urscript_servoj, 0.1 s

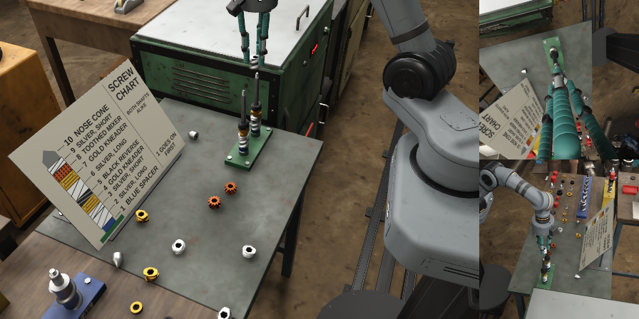R joints 54 -31 31 81 -23 82 19, 522 -283 298, -1 1 -100, -91 -41 1, 31. Torso joints 820. Base. Camera 265 612 841, 23 -67 -70, -95 -32 -1
servoj([0.9417, -0.5383, 0.5327, 1.4156, -0.4037, 1.4313, 0.3343])
rq_move(194)
set_torso([0.820])
set_base([0.000, 0.000, 0.0000])

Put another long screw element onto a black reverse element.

servoj([0.9544, -0.5290, 0.5672, 1.4193, -0.3914, 1.3757, 0.3303])
rq_move(203)
set_base([0.000, 0.000, 0.0001])
